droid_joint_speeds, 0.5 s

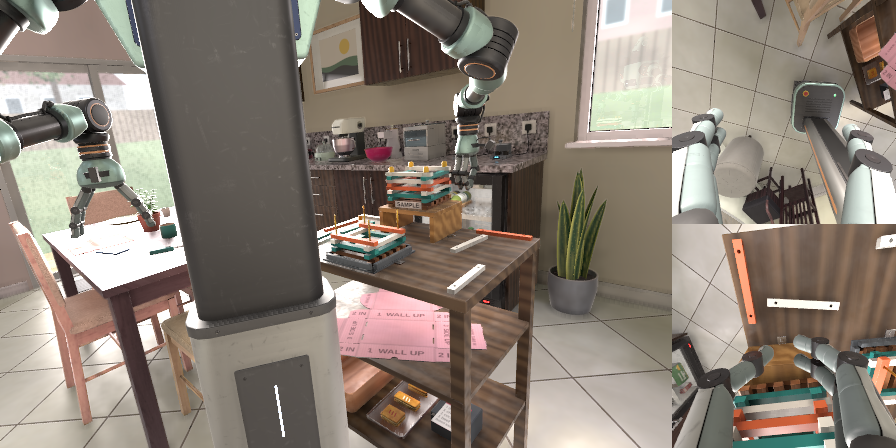R joints -5 63 67 67 -75 -140, 360 -655 181, 1 1 -100, -48 88 0, 21, tips 0 -20 146, 12 19 147, -12 18 146. L joints -29 35 138 31 -102 116, 259 299 221, 0 0 -100, 0 -100 0, 126, tips 0 75 145, 12 -74 147, -12 -74 147. Torso joints 930. Base. Camera -626 -9 385, 94 -21 -26, -24 -97 -9

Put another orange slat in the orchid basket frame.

[0.60, -0.18, -0.71, -0.31, -0.10, -0.52, 0.83, 0.000, 0.000, 0.000, 0.000, 0.000, 0.000, 0.000, 0.000, 0.000, -0.01, 0.01, 0.01, 0.00, 0.01, 0.01, 0.00, 0.000, 0.000, 0.000, 0.000, 0.000, 0.000, 0.000, 0.000, 0.000, 0.000, 0.000, 0.000, 0.000]
